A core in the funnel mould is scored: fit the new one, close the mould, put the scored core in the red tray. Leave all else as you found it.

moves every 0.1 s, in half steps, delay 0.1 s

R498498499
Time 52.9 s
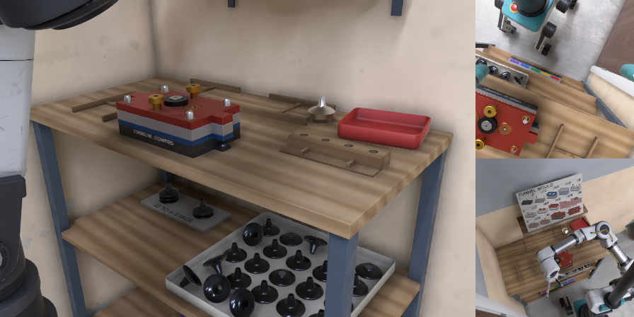C523 R420518447500600500432500573175t500404700i583548700m417548700e501452411

R503502499500518500500t500506500i495497500m505497500
R509506500500546500500t500512500i490494500m510494500
R520512501500582500500t500512500i490494500m510494500
R526516502500610500500t500511500i491495500m509495500e520476479
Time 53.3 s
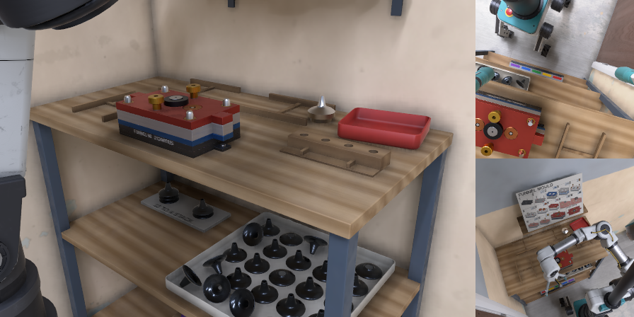C523 R422519447500600500450500587157t500415700i573542700m427542700e502451410

R530520503500626500500t500511500i490495500m510495500e520470475
R532520503500632500500t500511500i490495500m509495500e520466472
R532522503500634500500t500511500i491495500m509495500e517468473
R532520503500636500500t500511500i491494500m509494500e515468472
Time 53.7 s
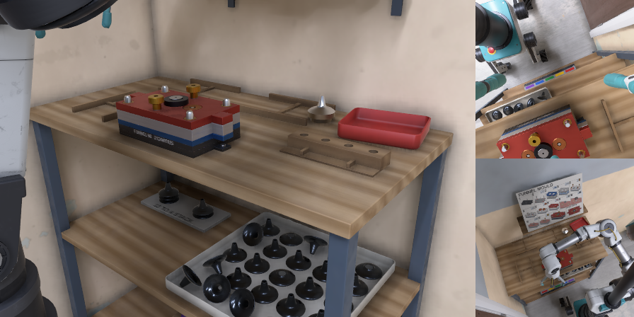C523 R427523448500600500525500597129t500430700i562536700m438536700e505445405

R532520503500636500500t500511500i491494500m509494500e511466472
R532520503500636500500t500511500i490494500m510494500e509466471
R532520503500636500500t500511500i490495500m510495500e504464471
R532520503500636500500t500511500i490494500m510495500e502464471
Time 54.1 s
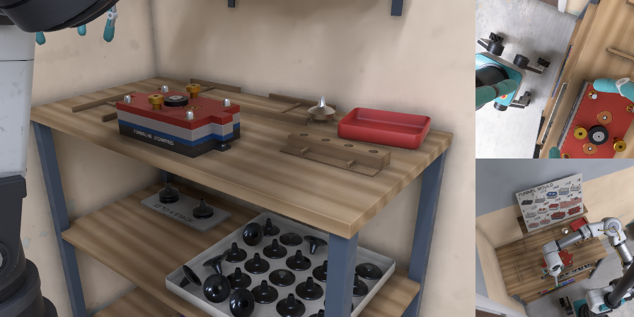C523 R433527449500600500588500548100t500445700i549528700m450528700e506439400

R532520503500636500500t500512500i490494500m510494500e497462471
R532520503500636500500t500512500i490494500m510494500e493462471
R532520503500634500500t500512500i490494500m510494500e488462471
R532520503500634500500t500512500i489494500m511494500e484462471
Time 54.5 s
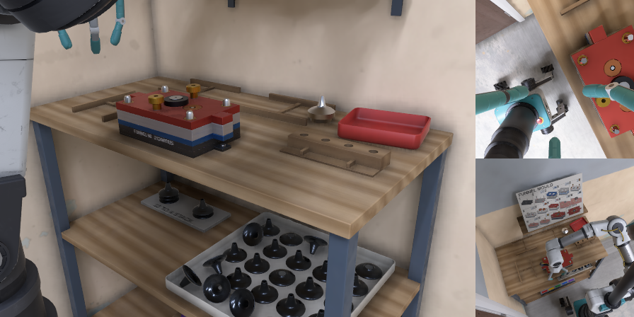C523 R439531449500600500595500469070t500460700i537521700m463521700e505432395

R532520503500636500500t500512500i489494500m511494500e478462473
R532522503500636500500t500506500i490494500m511494500e473462474
R532522503500636500500t500505500i495497500m505497500
R531520505500636500500t500503499i498499499m502499499
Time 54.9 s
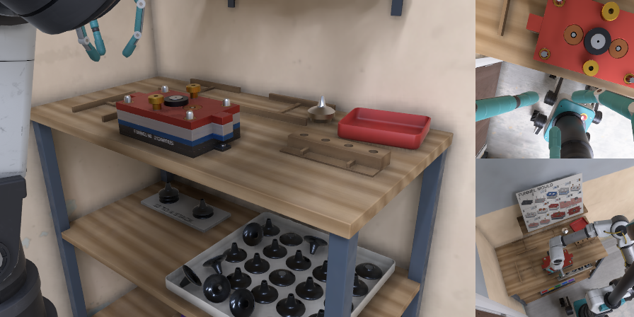C523 R445535450499600500542500409044t500471700i524514700m476514700e501425390

R531520505500636500500t500511498i490494497m509494497e482480486
R531520505501636498500t500501500i498499500m502499500e498494495
R531520505500634500500e515508501
R532522503498634499500e517510502
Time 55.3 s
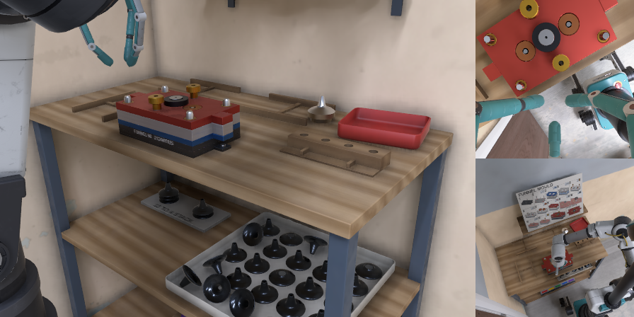C523 R451539451500600500463500407036t500475699i521512699m479512699e499423388

R532520503500636500500i502501500e519512503
R530520503498636499500m499500500e512508502
R530520503500636500500e514508503
R531522505500636500500e513510505
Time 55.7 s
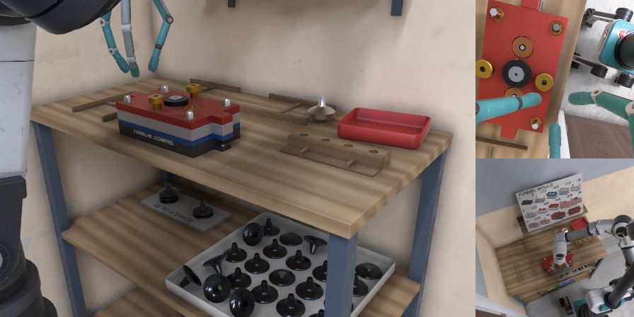C523 R457543452499600500407499463039t500474700i523513699m477513700e501424388

R527520505501624498500e518512505
R523516503498604499500e511510506
R515510501500572500500e504504502
R508504502500540500500
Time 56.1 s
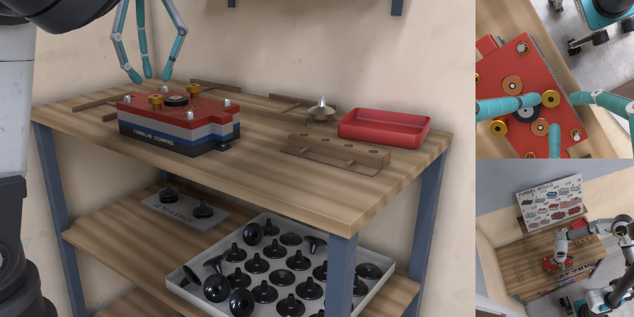C523 R461546452499600500404499527040t500474700i523513699m477513700e503425389

R500500500
hold
hold
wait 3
R496498500
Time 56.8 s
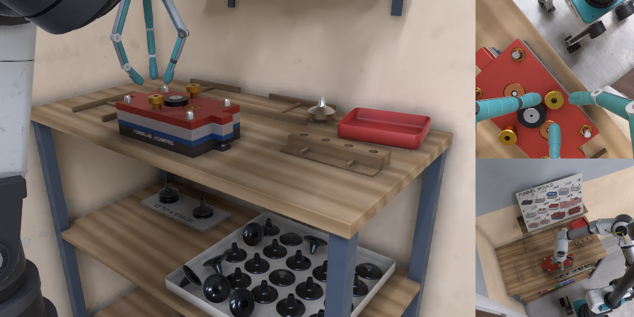C523 R462546452500600500406500534040t500474700i523513699m477513700e503425388

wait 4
R498498499
R501498498 B499502500
R505498496 B499503500
R506498497 B498505500
R509498496 B497506500
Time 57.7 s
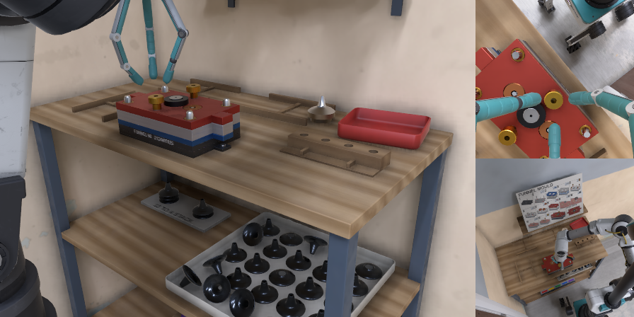C523 R462546452500600500406499534040t500474700i523513699m477513700e502424389

R513498493 B497507500
R514498491 B497507500
R519500490 B496509500
R522500489 B496510500
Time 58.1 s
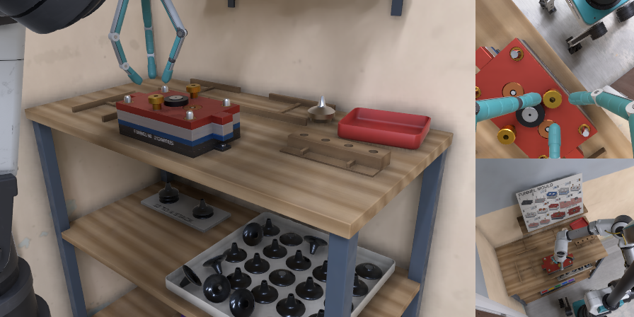C523 R461546453499600500406499534040t500474700i523513699m477513700e501424388

R522498489 B496511500
R525498491 B495511500
R527498487 B494512500
R529498484 B494513500
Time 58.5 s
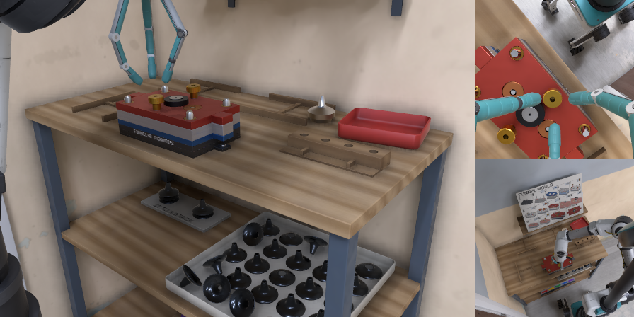C523 R461546453499600500406499534040t500474700i523513699m477513700e499424388

R531498485 B494514500
R533500486 B494515500
R533498486 B494515500
R534498484 B493515500
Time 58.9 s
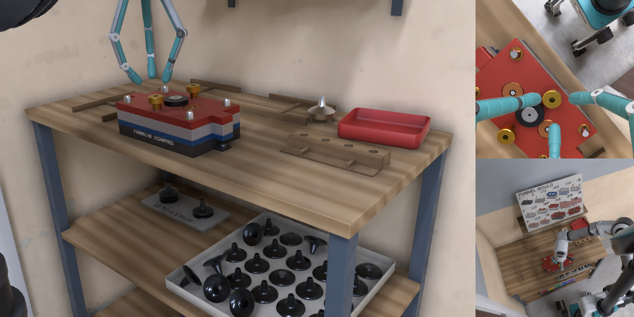C523 R461546453499600500406499534040t500474700i523513699m477513700e497424387

R536498483 B493516500
R536498483 B493516500
R536498483 B493516500
R536500483 B493516500
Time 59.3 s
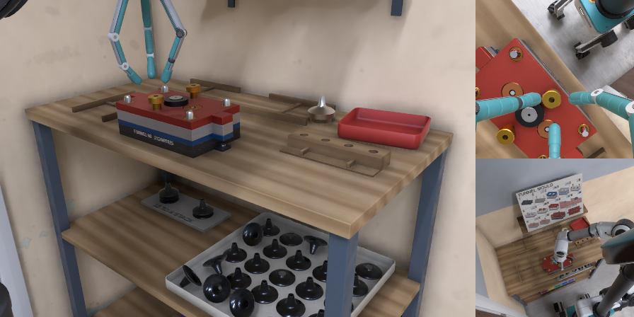C523 R461546453499600500406499534040t500474700i523513699m477513700e495423386

R537498481 B493516500
R535498485 B494516500
R535498485 B494515500
R535498485 B494515500
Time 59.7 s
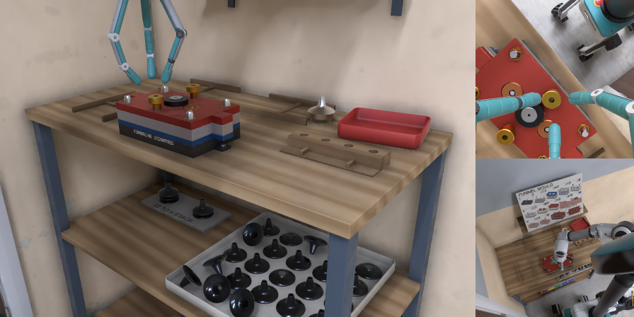C523 R461546453499600500406499534040t500474700i523513699m477513700e493424384

R534498484 B493514500
R531498485 B494514500
R528498486 B494513500
R530500486 B495513500
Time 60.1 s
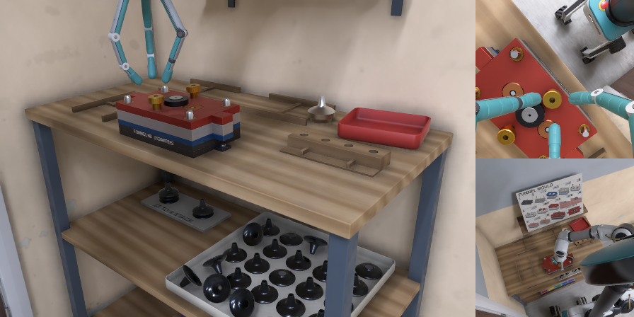C523 R461546452499600500406499534040t500474700i523513699m477513700e490424383

R527498487 B495512500
R524498488 B495511500
R521498491 B495510500
R519498490 B496509500
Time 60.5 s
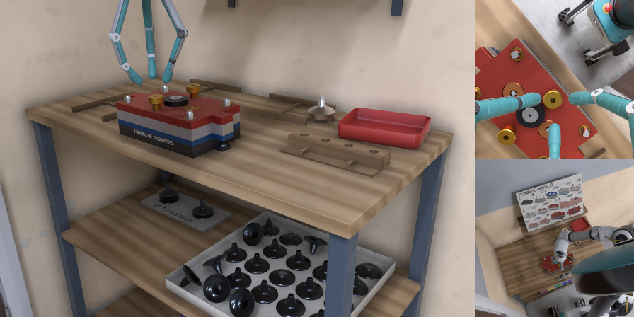C523 R461546452499600500406499534040t500474700i523513699m477513700e488425382

R518498492 B497508500
R515498492 B497507500
R513498493 B498506500
R507498495 B498504500
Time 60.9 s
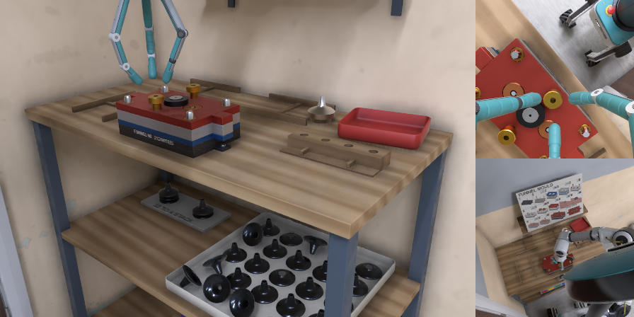C523 R461546452499600500406499534040t500474700i523513699m477513700e487425381

R506498497 B499503500
hold
R501498498
hold
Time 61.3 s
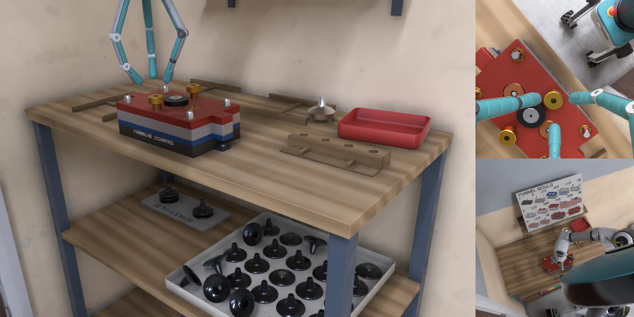C523 R462546452500600500406499534040t500474700i523513699m477513700e487425380

hold
hold
hold
R497506501500512500500e511512506
R496516503500524500500e518520509
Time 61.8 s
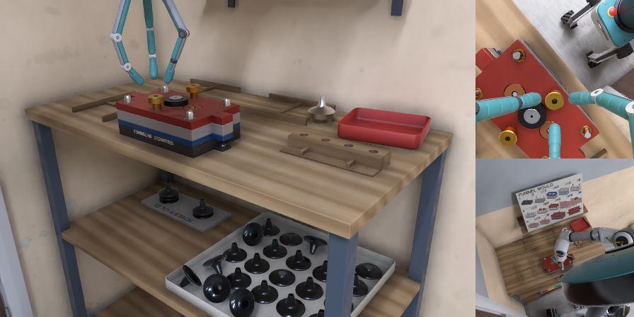C523 R462546452500600500406500534040t500474700i523513699m477513700e487425380

R498524504500536500500e523528512
R498526504500540500500e522530514
R498524504498540499500e523530512
R497522501498540499500e521526511
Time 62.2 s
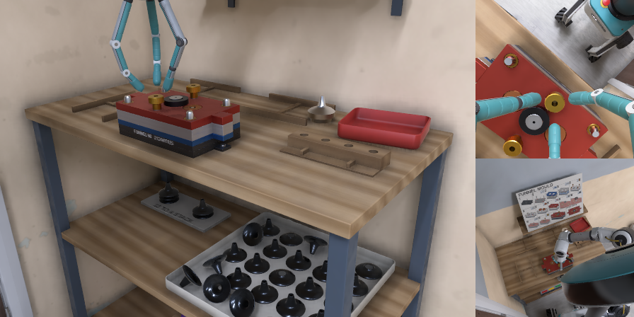C523 R462550453499600500415499553040t500474700i523513699m477513700e490430383

R496520500500540500500e510516510
R497516501501542498500e500504509
R496516500501540498500
R497512501501536498500
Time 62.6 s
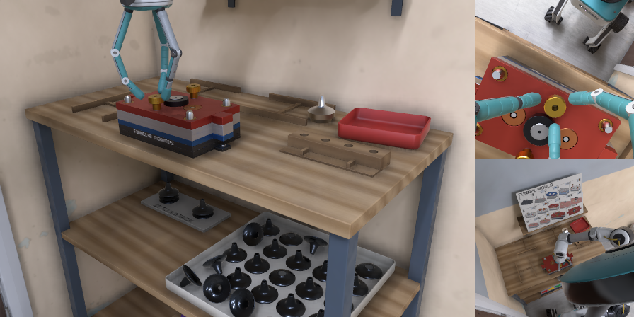C523 R462554453500600500430500572040t500474700i523513699m477513700e491431385

R497508501500524500500
hold
hold
hold
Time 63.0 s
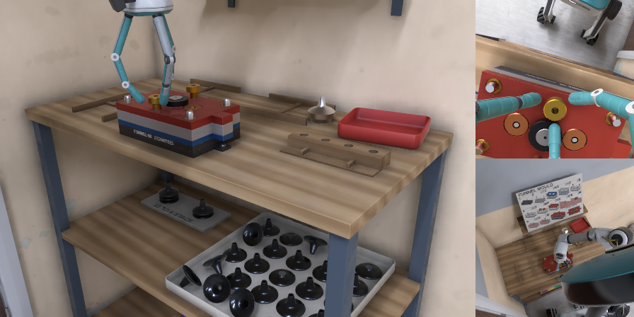C523 R462555453500600500441500581040t500474700i523513699m477513700e490431385

Rt500503500i498499500m503499500
Rt500509500i493496500m507496500
Rt500503500i498499500m501499500
Rt500506498i492495498m508495498
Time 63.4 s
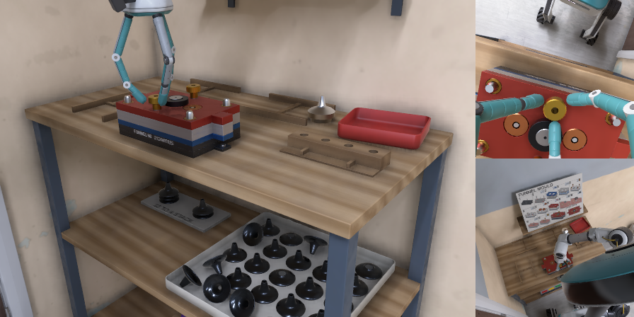C523 R462555453500600500441500580029t500480700i518511699m482510700e490431385

Rt500513496i483490495m517490494
Rt500521493i475486490m526485490
R497498501500494500500t500517495i479488492m520489492
R496498500500456500500m520489492
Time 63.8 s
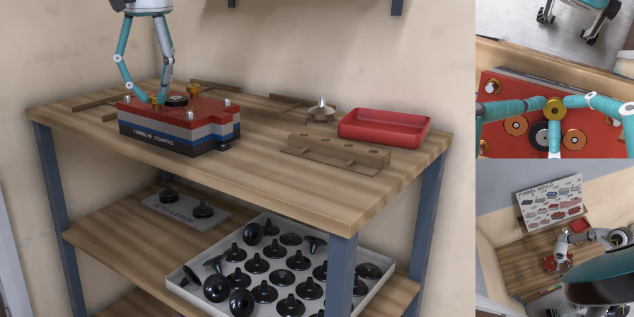C523 R462555453500600500440500580022t500483698i516509699m485508698e490431385

R496498500500412500500t500516494i479488491m521488491e548546491
R497498501500380500500t500517494i479487491m522489491e563566488
R497498501500368500500t500519493i478485490m526489490
R497498501501364498500
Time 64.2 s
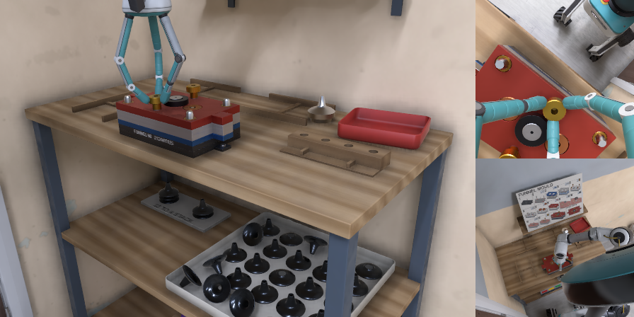C523 R462555453500600500405500532022t500483698i515509698m484507698e498439384

R497498501501364498500
R496498500501364498500
R497498501500366500500
R496498500500366500500e527544496
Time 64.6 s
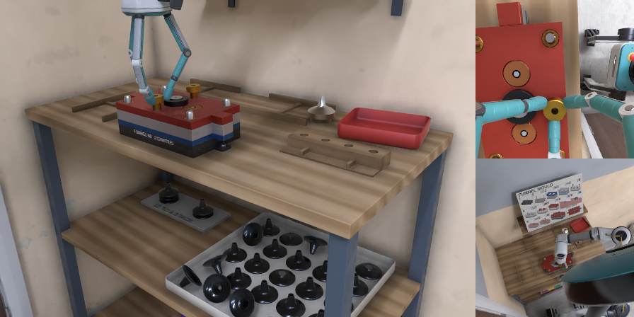C523 R462555453500600500412500453022t500483698i515509698m485508698e504448383

R496498500500364500500
R496498500501364498500
R496498500500364500500e522536493
R498498499500364500500
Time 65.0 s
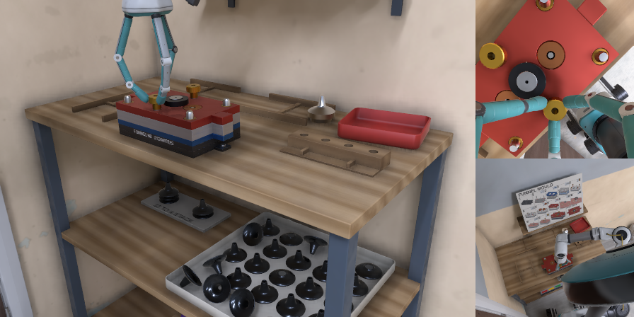C523 R462555453500600500474500404022t500483698i515509698m485508698e508454382

R498498499500364500500
R498498499501364498500e515534497
R496498498501366498500
R497498501500366500500
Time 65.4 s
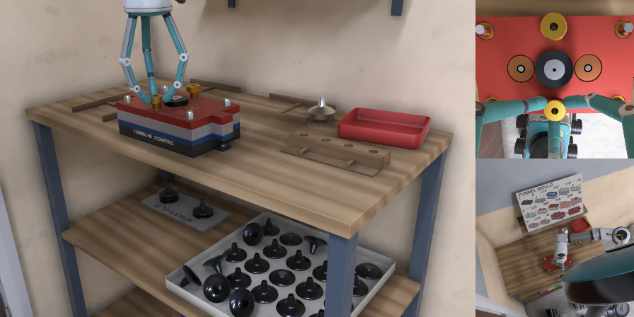C523 R462555453500600500552500415022t500483698i515509698m485508698e511460382

R498498499500364500500e515534497
R498498499500364500500
R498498499500364500500e510528498
R497498501500364500500
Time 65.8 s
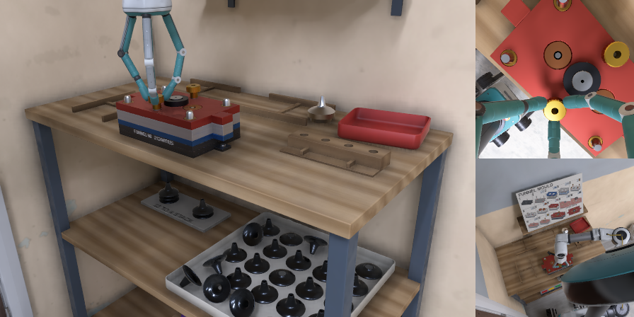C523 R462555453500600500598500479022t500483698i515509698m485508698e513465382

R497498501500364500500e507522499
R497498501500364500500
R498498499500364500500
R497498501500364500500t500518494i477484490m526489490e509524496
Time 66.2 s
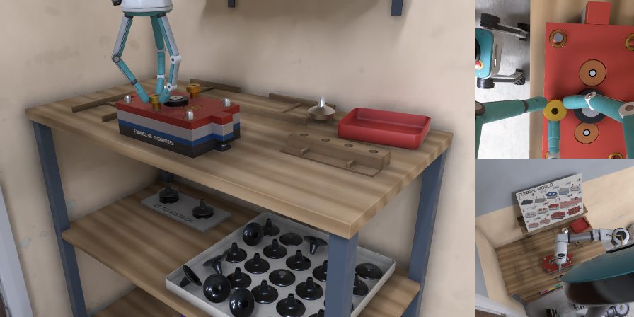C523 R462555453500600500582500557022t500483698i515509698m485508698e514469382

R497498501500366500500
R497498501500366500500
R497498501500372500500e505520498
R497498501500408500500
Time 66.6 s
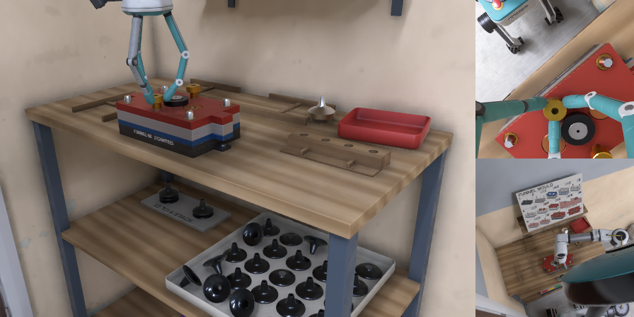C523 R462555453500600500517500599022t500483698i516508698m485508698e515472382

hold
hold
hold
hold
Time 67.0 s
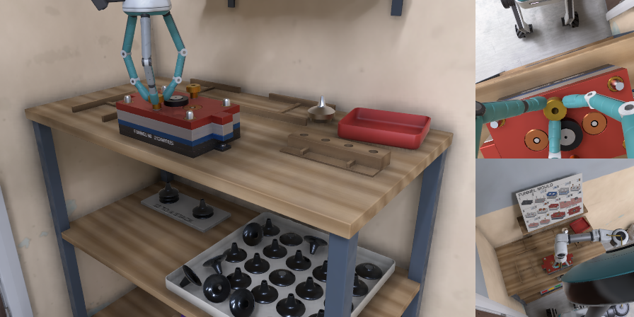C523 R462555453500600500496500600022t500483698i516508699m485509698e515473382

R497498501500512500500t500513496i482489493m519491493
R497498501500528500500t500505499i494496498m506497498
R497498501500566500500t500499500i500501500m499500500
R496498500500600500500t500499500i501501500m499500500
R496500500500624500500t500499500i501501500m498501500e498484495
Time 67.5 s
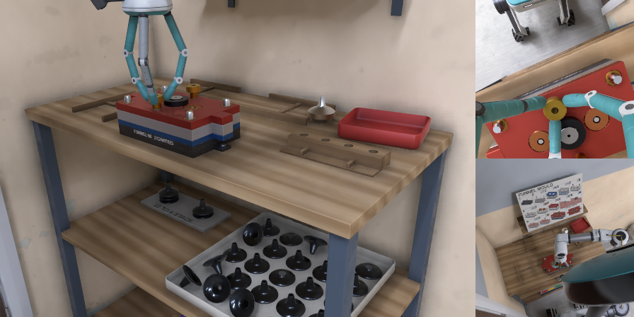C523 R462555453500600500519500598025t500481699i517509699m484510699e515472382

R496500500500632500500t500499500i501501500m498501500
R498498499500636500500t500497500i503502500m497501500
R497498501500636500500t500497499e496478495
R498498499500636500500t500498500m498501500
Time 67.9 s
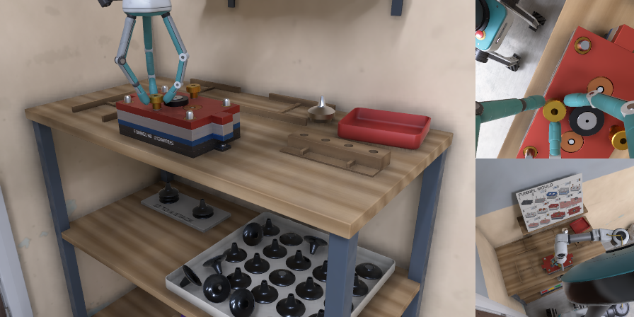C523 R462555453500600500583500555031t500478699i520510699m481511699e514469382

R497498501500636500500t500498500i501502500m498501500
R496498498500636500500t500498501e495478497
R497498501500636500500i501501501
R497498501500636500500t500499501m499500501e490470497
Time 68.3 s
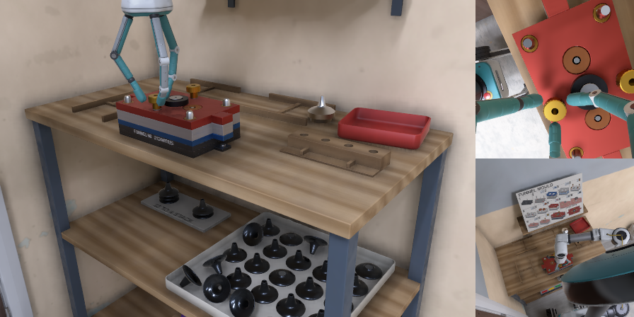C523 R462555453500600500597500477036t500476699i521512699m479512699e512464382

R497496501500636500500
R498498499500636500500
R498498499500636500500
R498498499500636500500i500501500e488470498
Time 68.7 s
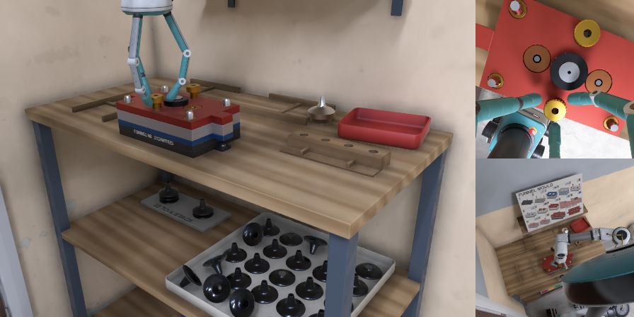C523 R462555453500600500550500413037t500475700i522512700m478512700e511459382

R497498501500636500500
R496496500500636500500
R496498500500636500500e484468500
R498498499500636500500
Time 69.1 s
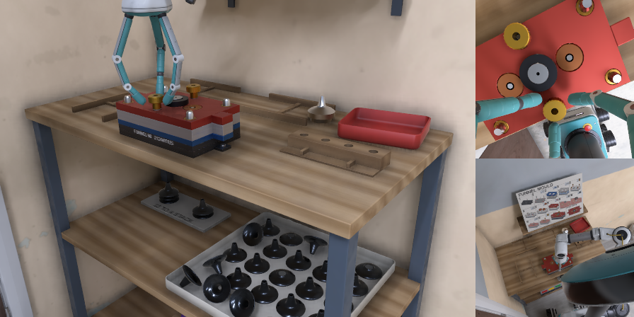C523 R462555453500600501471500404037t500475700i522513700m478512700e508453382

R497498501500636500500
R497498501500636500500e478464502
R497498501500636500500
R497498501500636500500
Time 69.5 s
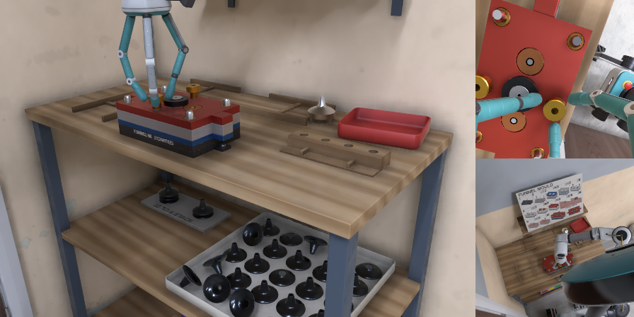C523 R462555453500600501410500456037t500475700i522513700m478512700e503446383

R496498498500630500500
R498498499499592502500
R497498501
hold
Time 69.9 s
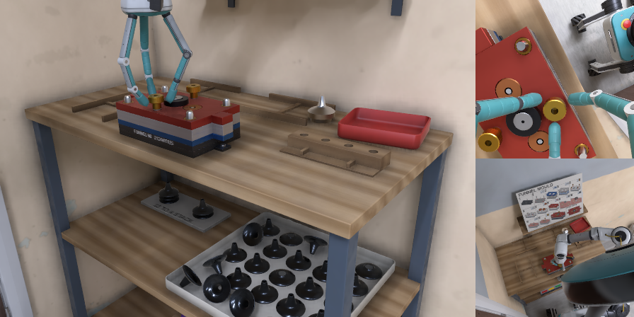C523 R462555453500600500402500522037t500475700i522513700m478512700e500442383

hold
hold
Rt500503500i497498500m503498500
Rt500505500i495497500m505497500
Rt500505500i495497500m505497500
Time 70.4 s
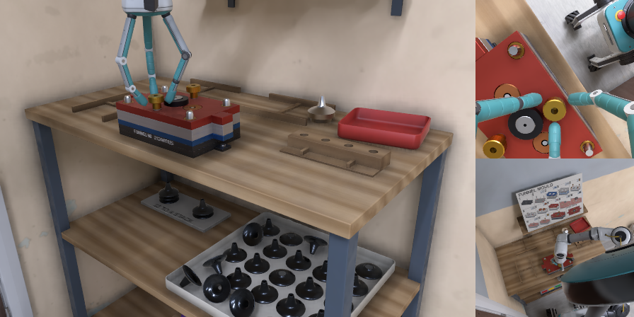C523 R462555453500600500403500525034t500477700i520512700m480511700e500442383

Rt500505500i495497500m505497500
Rt500505500i496497500m505498500
Rt500504499i494496498m506497498
Rt500512496i485491494m515491494
Rt500519493i476485489m524486489
R498498499499494497500t500520492i474485488m526485488
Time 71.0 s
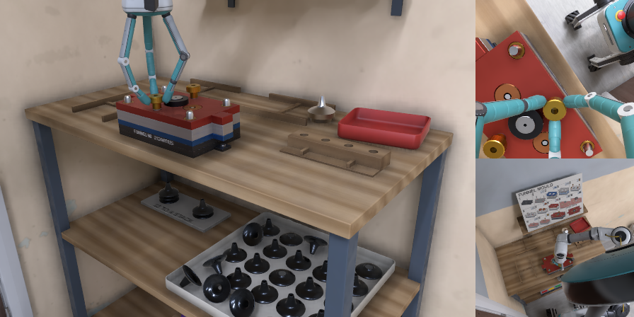C523 R462555453500600500403500525023t500482699i515509700m485509700e500442383

R496498498501454498500e507510499
R496496500500410500500
R497496501500376500500i476483488
R497496501500366500500i477483489m526487489
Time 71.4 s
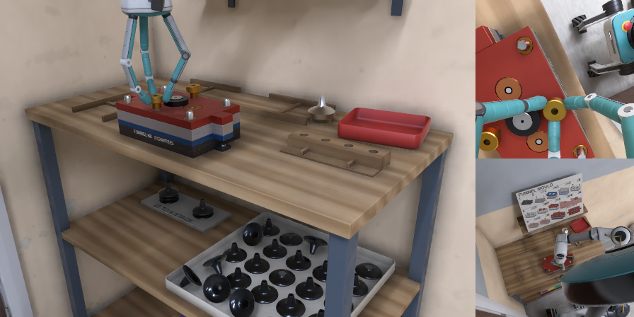C523 R462555453500600500400500493022t500482699i514510699m485507699e503445383

R497496501501362498500e526540494
R497496501501362498500
R497496501501360498500
R497496501500360500500
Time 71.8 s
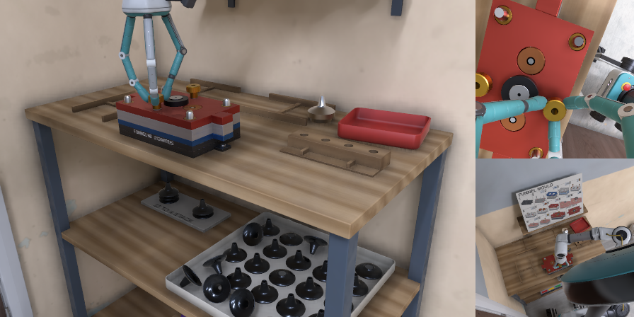C523 R462555453500600500438500422022t500483698i514510699m485508699e507452382

R498496499500360500500e521540495
R497496501500362500500
R496496500501362498500e515532497
R497496501501362498500
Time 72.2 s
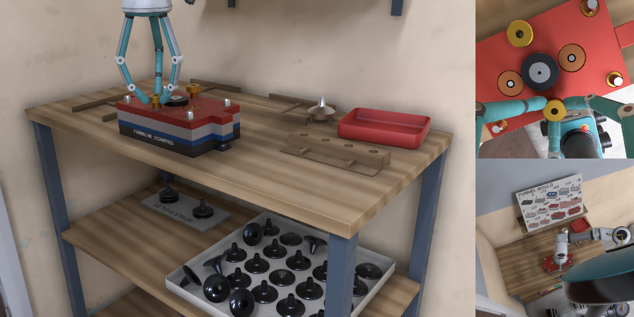C523 R462555453500600500516500401022t500483698i514510699m485508699e510459382

R497496501500360500500e516530495
R497496501500360500500
R498496499500360500500
R496496500502362501500i477482489m527487488e511528497
